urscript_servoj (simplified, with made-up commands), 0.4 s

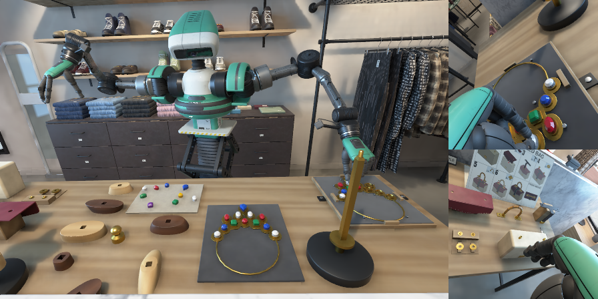R joints 94 83 -52 115 -105 97 -135, 446 -395 311, 0 0 -100, 94 -34 0, 96, tips 15 -12 123, 21 106 124, 4 106 125, -13 107 122, -28 104 102. L joints 53 117 -80 99 103 -21 6, 334 646 40, 3 0 -100, -91 -40 -2, 0, tips 15 -38 124, 17 -55 125, 6 -44 68, -10 -42 60, -22 -41 54. Torso joints 246. Base. Camera 1066 451 421, -88 -29 -38, -30 95 -3
right: servoj([1.6366, 1.4455, -0.9102, 1.9994, -1.8252, 1.7017, -2.3475])
right: rq_move(0)
right: set_thumb([0.015, -0.012, 0.123])
right: set_index([0.021, 0.106, 0.124])
right: set_middle([0.004, 0.106, 0.125])
right: set_ring([-0.013, 0.107, 0.122])
right: set_little([-0.028, 0.104, 0.102])
left: servoj([0.9320, 2.0398, -1.3888, 1.7246, 1.7924, -0.3623, 0.1060])
left: rq_move(255)
left: set_thumb([0.015, -0.038, 0.124])
left: set_index([0.017, -0.055, 0.125])
left: set_middle([0.006, -0.044, 0.068])
left: set_ring([-0.010, -0.042, 0.060])
left: set_little([-0.022, -0.041, 0.054])
set_torso([0.246])
set_base([0.000, 0.000, 0.0000])

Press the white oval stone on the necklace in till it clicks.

right: servoj([1.6378, 1.4499, -0.9082, 2.0003, -1.8217, 1.7011, -2.3497])
left: servoj([0.9458, 2.0792, -1.3585, 1.7524, 1.8116, -0.4221, 0.0918])
left: set_thumb([0.016, -0.043, 0.122])
left: set_index([0.017, -0.051, 0.124])
left: set_middle([0.006, -0.044, 0.066])
left: set_ring([-0.010, -0.042, 0.059])
left: set_little([-0.021, -0.041, 0.054])
set_base([0.000, 0.000, -0.0002])
